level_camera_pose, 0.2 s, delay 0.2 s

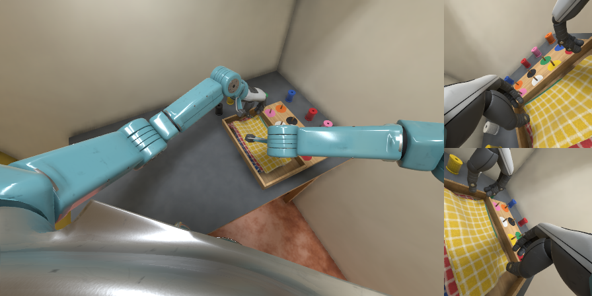R 213 506 314, 15 99 1, 59 -10 80, 26, tips 15 26 125, 21 67 125, 4 67 125. L 121 504 474, 7 99 8, -86 10 -49, 25, tips 15 -27 124, 21 -67 125, 4 -67 125. Base. Camera 1366, 0 85 53, 100 0 0
R553627328515599501559490580026t500500500i500500500m500500500 L530626368507599508414510451025t500500500i500500500m500500500 B500500500

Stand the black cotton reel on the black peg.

R557624321506600507552491585034t501496500i500504500m500504500 L524619365504600506425507434034t500503500i500496500m500497500
